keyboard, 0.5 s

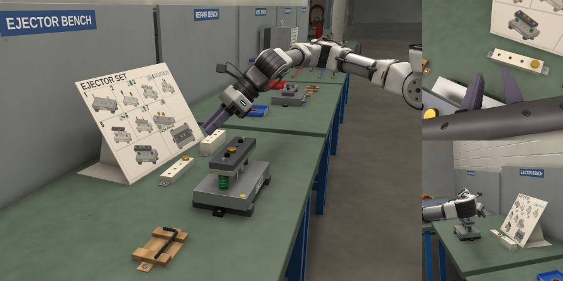R -12 289 945, -71 69 -13, -18 0 98, 29. Base. Camera 435, -1 32 95, 100 2 0

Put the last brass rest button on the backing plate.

> a43 f62 w81 e7 l1
